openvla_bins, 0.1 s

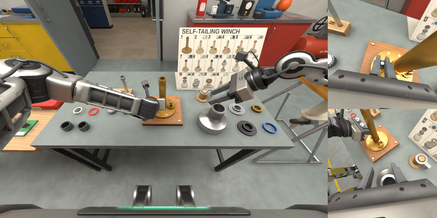R 193 -48 426, -58 28 76, 43 -69 59, 49. L -49 -39 561, 2 -18 98, 100 -1 -2, 12. Base. Head 0 50. Camera 471, 0 -64 -77

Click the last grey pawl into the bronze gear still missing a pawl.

124 130 128 128 128 128 114 128 128 128 128 128 128 0 128 128 128 128 128
